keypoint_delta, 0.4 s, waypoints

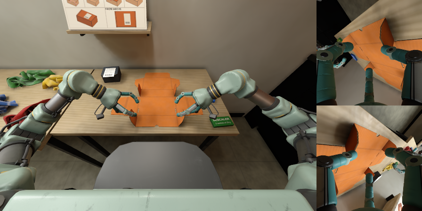R 114 414 320, -69 72 1, -72 -69 0, 67, tips 0 -36 145, 39 22 147, -39 22 147. L -128 414 321, 69 72 0, -72 69 0, 67, tips 0 35 144, 39 -22 147, -39 -23 147. Base. Head 0 50. Camera 519, 0 77 64, 100 0 0

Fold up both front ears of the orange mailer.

R443528500483495498488478499t500495502i500500500m500500500 L556528500517494498512477499t500507503i500500500m500500500 B500500500
